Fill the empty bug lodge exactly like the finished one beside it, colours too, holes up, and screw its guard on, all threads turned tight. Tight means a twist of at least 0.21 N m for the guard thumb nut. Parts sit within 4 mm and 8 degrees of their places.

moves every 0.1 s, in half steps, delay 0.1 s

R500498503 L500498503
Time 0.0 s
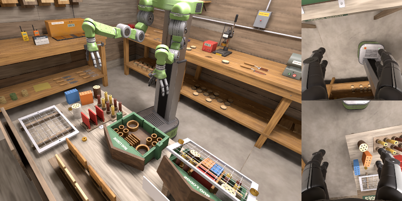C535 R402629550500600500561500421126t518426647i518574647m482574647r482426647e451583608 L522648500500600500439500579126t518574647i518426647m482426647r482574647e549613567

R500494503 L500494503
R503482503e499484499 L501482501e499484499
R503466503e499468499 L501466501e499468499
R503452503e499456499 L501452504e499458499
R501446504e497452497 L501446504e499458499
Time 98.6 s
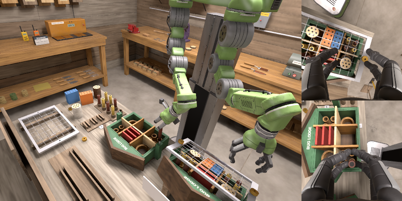C535 R522655419464587535569500572000t518493646i518506646m482516647r482484647e544592475 L596629347500600500590500456069t519543647i518457647m482457647r482543647e596595419

R501522501
R501524501
R501532504
R501540504
R500534503
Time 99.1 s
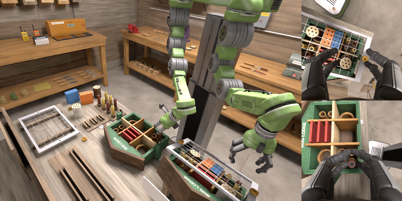C535 R522662419464587535569500572000t518493646i518506646m482516647r482484647e544595474 L596629347500600500590500456069t519543647i518457647m482457647r482543647e596595419

R501522501
R501510501
R501502504
hold
hold
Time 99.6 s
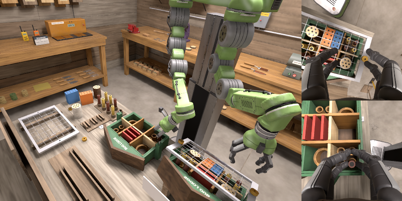C535 R522667419464587534569500572000t518493646i518506646m482516647r482484647e544596473 L596629347500600500590500456069t519543647i518457647m482457647r482543647e596595419

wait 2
Rt500500499i500499499m500496499r500504499
Rt500494500i500506500m500500499r500500499
Rt500489501i500513501m500503500r500497500
Rt500489501i500513501m500504500r500496500
Rm500504500r500496500
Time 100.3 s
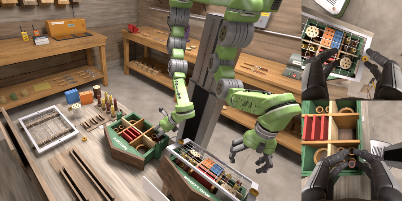C535 R522667419464587534569500572013t518485647i518514647m482518647r482482647e544596473 L596629347500600500590500456069t519543647i518457647m482457647r482543647e596594419

Rm500502500r500498500
hold
hold
hold
hold
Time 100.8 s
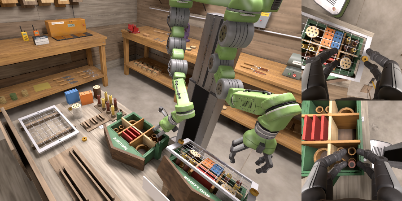C535 R522667419464587534569500572024t518480647i518520647m482520647r482480647e544596473 L596629347500600500590500456069t519543647i518457647m482457647r482543647e596595419

R500490503
R500476503
R497450506
R492424512t500499500i500501500
R467434538m500501500r500499500
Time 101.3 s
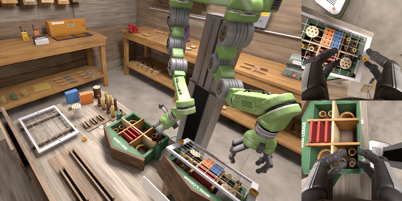C535 R521660419464587534569500573024t518480647i518520647m482520647r482480647e544595474 L596629347500600500590500456069t519543647i518457647m482457647r482543647e596594419

R434464570
R413488591
R407496597
R407500597
R407500594e480510573 Le500504497
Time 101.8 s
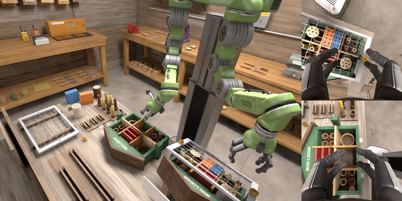C535 R502652438465587533569500573025t518479647i518521647m482521647r482479647e538598491 L596629348500600500590500456069t519543647i518457647m482457647r482543647e596594419

R409500593
R409500593
R409502596
R409500596
R407500597
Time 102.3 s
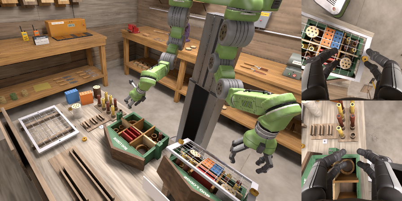C535 R478653462465587534569500572026t518479647i518521647m482521647r482479647e534601509 L597629347500600500590500456069t519543647i518457647m482457647r482543647e596594419

R407500594
R409500596
R409500596
R407498594
R407500594
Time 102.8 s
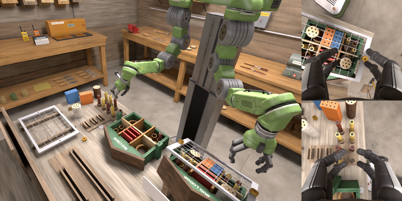C535 R454653487465587534569500572026t518479647i518521647m482521647r482479647e532604519 L596629347500600500590500456069t519543647i518457647m482457647r482543647e596595419

R417512585
R434530570
R459538547
R482534522
R497524508
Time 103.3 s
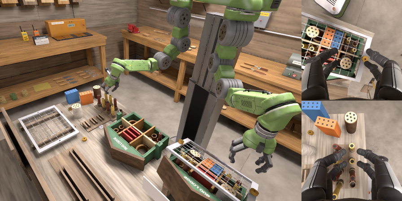C535 R437658504465587534569500572026t518479647i518521647m482521647r482479647e526606521 L596629347500600500590500456069t519543647i518457647m482457647r482543647e596595419

hold
hold
hold
hold
R499512501
R500526500
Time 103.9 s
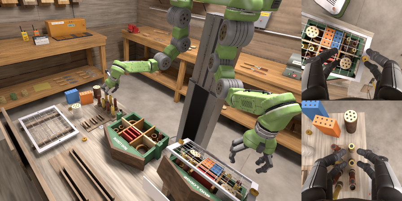C535 R437661504464587534569500572026t518479647i518521647m482521647r482479647e526607521 L596629347500600500590500456069t519543647i518457647m482457647r482543647e596595419

R501532501500500503500
R501528501
R503518503
R501506501
hold
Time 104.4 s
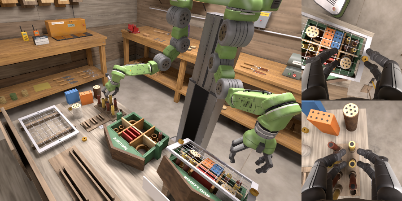C535 R437667504463586535569501572026t518479647i518521647m482521647r482479647e526609521 L596629347500600500590500456069t519543647i518457647m482457647r482543647e596595419

Rt500503500i500496500m500497500r500503500
Rt500506500i500494500m500495500r500505500
Rm500495500r500505500
Rt500506500i500494500m500495500r500505500
Rt500505500i500494500m500495500r500505500
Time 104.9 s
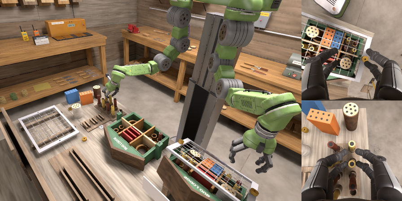C535 R437667504463586534569501572016t518484647i518516647m482518647r482483647e526609521 L596629347500600500590500456069t519543647i518457647m482457647r482543647e596595419

Rt500506500i500494500m500500499r500500499
Rt500506499i500494499m500500499r500500499
Rt500505499i500494499
Rt500501500i500498500m500499500r500501500
Rt500502499i500495498m500493498r500507498
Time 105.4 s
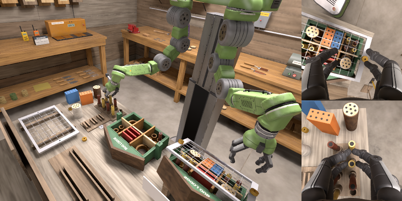C535 R437667504463586534569501572000t518493646i518508647m482517647r482483647e526609521 L596629347500600500590500456069t519543647i518457647m482457647r482543647e596595419

Rt500505497i500491495m500489496r500511496
hold
Rt500502499i500496498m500494498r500506498
Rt500501500i500498499m500496499r500504499
hold
hold
Rt500502499
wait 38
R503486503
R503470503
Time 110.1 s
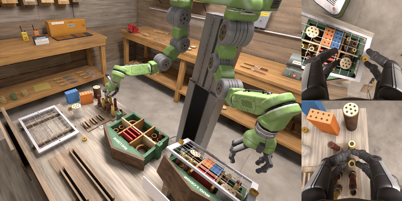C535 R437667504463586534569501572000t518493646i518506646m482516646r482484646e526609521 L596629347500600500590500456069t519543647i518457647m482457647r482543647e596595419

R501446501
R501426501500500497500
R501408501
R504398502
R518400487
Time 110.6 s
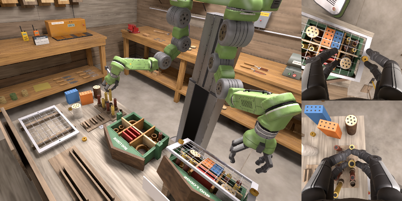C535 R437652504464587534569500573000t518493646i518506646m482516646r482484646e526605521 L596629347500600500590500456069t519543647i518457647m482457647r482543647e596595419

R535414467
R556446446
R572476431
R579494424
R581500422
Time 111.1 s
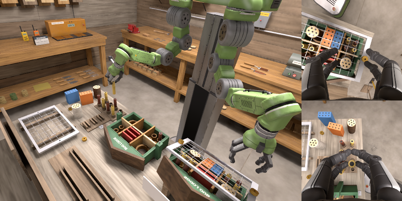C535 R448634493464587534569500573000t518493646i518506646m482516646r482484646e529598519 L596629347500600500590500456069t519543647i518457647m482457647r482543647e596595419

R581502422
R578502422
R578500422
R581500422
R581500422
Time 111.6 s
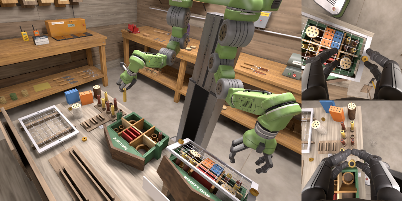C535 R469634472463586535569500572000t518493646i518506646m482516646r482484646e532596514 L596629347500600500590500456069t519543647i518457647m482457647r482543647e596595419

R579502424
R579500424
R579500424
R579500424
R578500425
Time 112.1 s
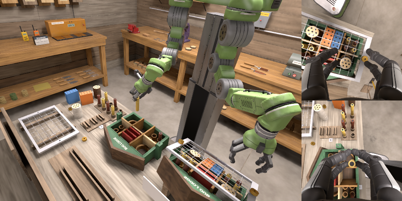C535 R490634451464586535569500572000t518493646i518506646m482516646r482484646e535591502 L596629347500600500590500456069t519543647i518457647m482457647r482543647e596595419

R579498424
R578502425
R572518433
R560540444
R535564467
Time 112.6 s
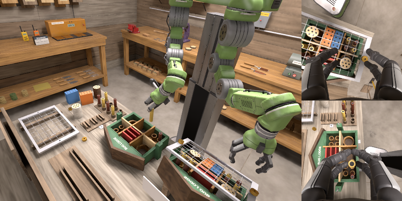C535 R510635430463586535569500572000t518493646i518506646m482516646r482484646e540586485 L596629347500600500590500456069t519543647i518457647m482457647r482543647e596595419

R513576491
R503566503
R498542504
R500520503
hold
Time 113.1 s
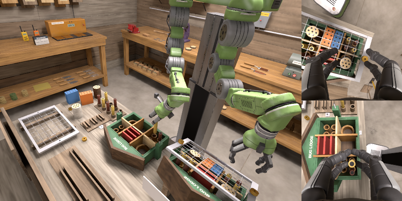C535 R515651426464586535569500572000t518493646i518506646m482516646r482484646e542596481 L596629347500600500590500456069t519543647i518457647m482457647r482543647e596595419

hold
hold
hold
hold
hold
hold
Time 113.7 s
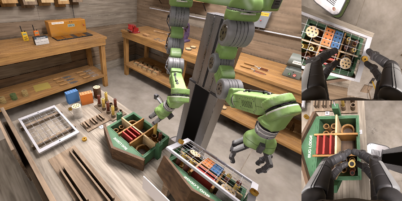C535 R515652425464587534569500572000t518493646i518506646m482516646r482484646e541597481 L596629347500600500590500456069t519543647i518457647m482457647r482543647e596595419

R500508506
R500518506499500501500
R500522506
R500522506499500501500
R500522506
